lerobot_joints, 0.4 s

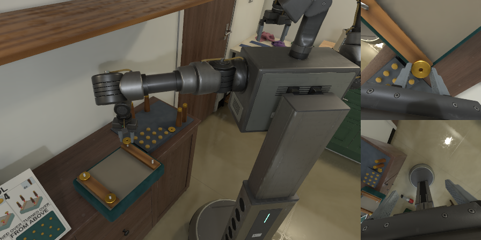R joints 159 8 -123 113 -40 55 -160, 380 -70 581, 0 0 -100, 0 -100 0, 110. L joints 84 103 -119 109 -57 -9 -97, 205 622 136, 0 0 -100, 18 98 0, 43. Torso joints 876. Base. Camera -652 525 970, 76 -14 -64, -14 -99 6
{"right_j1.pos": 159.5, "right_j2.pos": 8.2, "right_j3.pos": -122.9, "right_j4.pos": 113.2, "right_j5.pos": -40.0, "right_j6.pos": 55.2, "right_j7.pos": -159.8, "right_grip.pos": 100, "left_j1.pos": 84.5, "left_j2.pos": 102.6, "left_j3.pos": -118.9, "left_j4.pos": 108.9, "left_j5.pos": -57.0, "left_j6.pos": -9.3, "left_j7.pos": -97.1, "left_grip.pos": 39, "t1.pos": 875.9, "forward.pos": 0.0, "left.pos": 0.0, "turn_left.pos": 0.0}

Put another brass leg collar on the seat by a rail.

{"right_j1.pos": 159.5, "right_j2.pos": 8.2, "right_j3.pos": -122.9, "right_j4.pos": 113.1, "right_j5.pos": -40.0, "right_j6.pos": 55.4, "right_j7.pos": -159.9, "right_grip.pos": 100, "left_j1.pos": 86.4, "left_j2.pos": 101.9, "left_j3.pos": -122.0, "left_j4.pos": 108.0, "left_j5.pos": -55.8, "left_j6.pos": -9.6, "left_j7.pos": -97.4, "left_grip.pos": 30, "t1.pos": 875.0, "forward.pos": 0.1, "left.pos": 0.0, "turn_left.pos": 0.0}
